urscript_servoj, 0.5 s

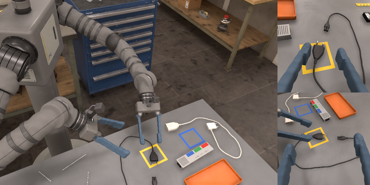R joints -28 58 39 143 -148 80 -6, 451 -412 1040, 80 8 -59, 19 -97 13, 124. L joints 67 -8 -78 61 -110 45 -33, 564 -337 933, 13 -81 -57, -98 -18 3, 54. Camera 484 -916 1747, 2 73 -69, 100 2 5
servoj([-0.4812, 1.0083, 0.6815, 2.4880, -2.5817, 1.3901, -0.1127]) # right
rq_move(0) # right
servoj([1.1707, -0.1410, -1.3687, 1.0660, -1.9127, 0.7796, -0.5780]) # left
rq_move(143) # left

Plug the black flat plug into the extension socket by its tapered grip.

servoj([-0.3354, 1.2126, 0.4555, 2.4352, -2.6000, 1.4171, 0.0479]) # right
servoj([1.1502, -0.2495, -1.3436, 0.8451, -1.8088, 0.7704, -0.8043]) # left
